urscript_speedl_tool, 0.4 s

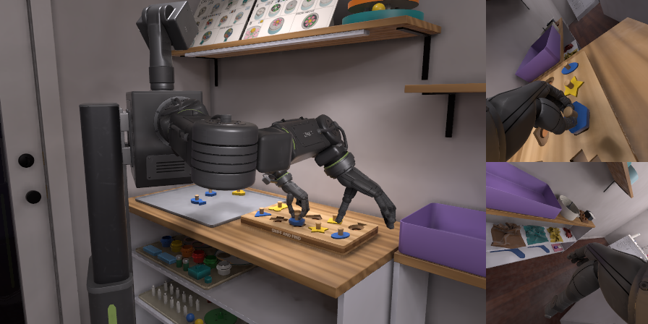R 250 262 762, 0 100 1, 98 0 -21, 81, tips 13 -10 103, 18 89 104, 3 90 105, -11 90 102, -24 88 86. L 182 414 1254, 0 100 0, -91 0 41, 9, tips 13 -28 104, 20 -51 105, 5 -49 105, -9 -36 47, -18 -35 43. Base. Camera 480, 0 18 98, 100 1 0

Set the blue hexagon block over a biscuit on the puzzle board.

speedl(in_tool([0.000, 0.000, 0.000, 0.00, 0.00, 0.00]), a=5) # right
rq_move(0) # right
set_thumb([0.000, 0.000, 0.000]) # right
set_index([0.000, 0.000, 0.000]) # right
set_middle([0.000, 0.000, 0.000]) # right
set_ring([0.000, 0.000, 0.000]) # right
set_little([0.000, 0.000, 0.000]) # right
speedl(in_tool([-0.006, -0.001, 0.006, 0.00, 0.00, 0.09]), a=5) # left
rq_move(255) # left
set_thumb([0.000, 0.000, 0.000]) # left
set_index([0.000, 0.000, 0.000]) # left
set_middle([0.000, 0.000, 0.000]) # left
set_ring([0.000, 0.000, 0.000]) # left
set_little([0.000, 0.000, 0.000]) # left
set_base([0.000, 0.000, 0.000])
